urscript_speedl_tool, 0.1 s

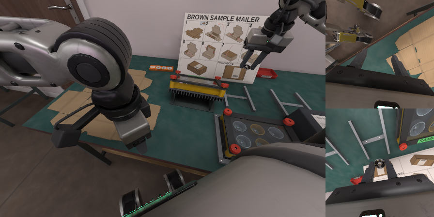R 349 226 421, 5 99 16, -96 0 28, 31. L -70 265 126, 0 100 1, -54 0 84, 70. Base. Head -23 50. Camera 373, 0 77 64, 100 0 0

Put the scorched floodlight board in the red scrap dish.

speedl(in_tool([-0.143, -0.204, 0.034, 0.00, -0.56, 0.00]), a=5) # right
rq_move(189) # right
speedl(in_tool([0.000, 0.000, 0.000, 0.00, 0.00, 0.00]), a=5) # left
rq_move(93) # left
set_base([0.000, 0.000, 0.00])
set_head([0.00, 0.00])
